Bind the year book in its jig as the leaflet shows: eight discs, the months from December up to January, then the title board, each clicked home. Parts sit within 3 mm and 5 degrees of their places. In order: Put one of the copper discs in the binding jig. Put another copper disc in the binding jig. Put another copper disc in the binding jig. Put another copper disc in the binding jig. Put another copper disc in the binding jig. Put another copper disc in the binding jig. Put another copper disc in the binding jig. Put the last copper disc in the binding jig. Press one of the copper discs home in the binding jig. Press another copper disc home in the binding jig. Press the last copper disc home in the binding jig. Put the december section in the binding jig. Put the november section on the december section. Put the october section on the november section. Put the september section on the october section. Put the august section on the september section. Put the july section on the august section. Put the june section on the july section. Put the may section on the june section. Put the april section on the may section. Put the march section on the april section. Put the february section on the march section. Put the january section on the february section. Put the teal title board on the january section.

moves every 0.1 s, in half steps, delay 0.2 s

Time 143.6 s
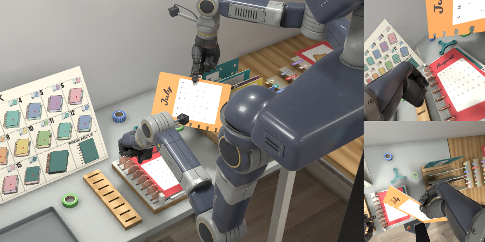C538 R516745609476574437523568570000t515541624i524552625m506553624r490542556l478541551e599690601 L479783566500600500558500419000t521456580i517452625m506456575r490460566l478462560e531755480

R493566448474542520500
R493570448472542521500e550578489
R494572451474540520500e546578481 L501498498
R494572454476540519500e544578474
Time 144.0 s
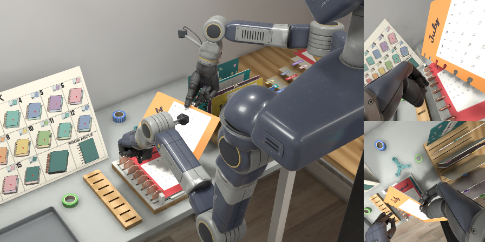C538 R512760596447554435532584544000t515541624i524552625m506553625r490542556l478541551e609706600 L479783566500600500558500419000t521456580i517452625m506456575r490460566l478462560e531755480

R495566465482530516500e533566472
R495554481490518510500e515546476
R498534493496508505500e504524485
hold
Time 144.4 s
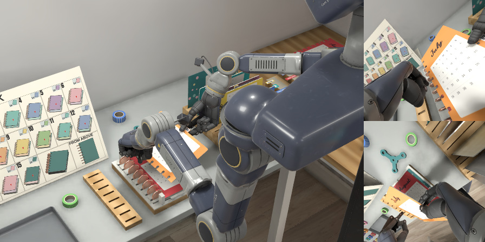C538 R509775588425535444528594521000t515541624i524552625m506553625r490542556l478541551e616721594 L479783566500600500558500419000t521456580i517452625m506456575r490460566l478462560e531755480

hold
hold
R500520497498502499500
R500538497497504497500
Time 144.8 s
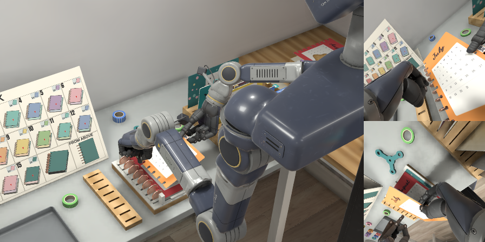C538 R509778588424534445528594520000t515541624i524552625m506553624r490542556l478541551e617721594 L478783566500600500558500419000t521456580i517452625m506456575r490460566l478462560e530755480

R503532497497502497500
R504518501
R502508501
R499502502
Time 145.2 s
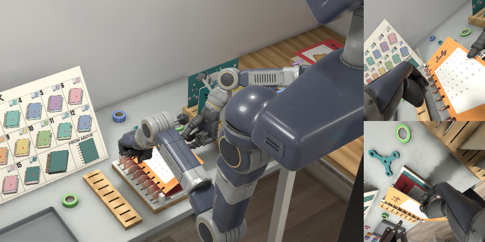C538 R509784588423534446529594517000t515541624i524552625m506553624r490542556l478541551e615724592 L478783566500600500558500419000t521456580i517452625m506456575r490460566l478462560e530755480

R499500502
R497500503
R497500503
R499500502
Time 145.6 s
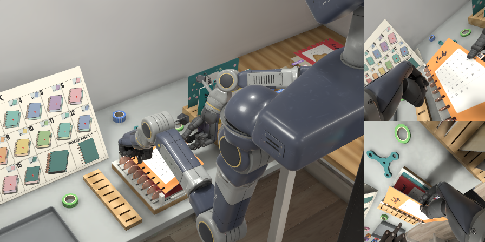C538 R509785588423534446529594517000t515541624i524552625m506553624r490542556l478541551e614724592 L479783566500600500558500419000t521456580i517452625m506456575r490460566l478462560e531755480

R503502497
R506504492 L503500500
R504512493501500498500 L509506505500502500500
R501522496503500497500 L518512510
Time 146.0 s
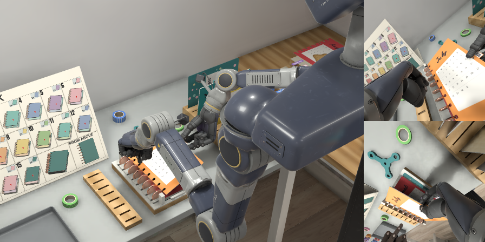C538 R509786589423534445529594518000t515541624i524552625m506553624r490542556l478541551e614725591 L479783566500600500558500419000t521456580i517452625m506456575r490460566l478462560e531755480

R501526498503500497500 L524516515
R503526500503500497500 L527520517
R504524501503500497500e488500498 L526518516
R504522498503500497500 L523514513
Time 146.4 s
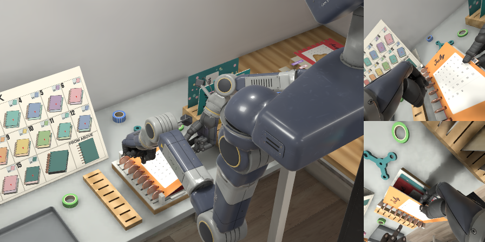C538 R509791588424537446531593519000t515541624i524552625m506553625r490542556l478541551e612726590 L482786569500600500558500418000t521456580i517452625m506456575r490460566l478462560e531755480

R501512498 L512508507
R501504498
Rt503518493i497490496r500501500
hold
